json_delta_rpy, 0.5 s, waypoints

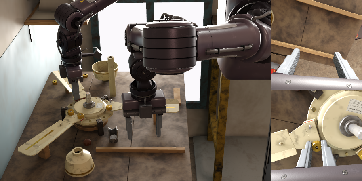R 595 -145 77, 0 0 -100, -31 95 0, 18. L 346 169 142, 0 -1 -100, -98 -18 0, 67. Base. Camera 290 1168 861, 6 -86 -50, -100 -6 -3

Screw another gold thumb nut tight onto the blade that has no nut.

{"right": {"position": {"x": -0.6, "y": -0.5, "z": 0.3}, "rotation": {"roll": -0.1, "pitch": 0.0, "yaw": -32.4}, "grip": 0.28}, "left": {"position": {"x": 0.1, "y": 0.0, "z": 0.0}, "rotation": {"roll": 0.1, "pitch": 0.0, "yaw": 0.0}}, "base": {"forward": -0.2, "left": 0.0, "turn_left": 0.0}}
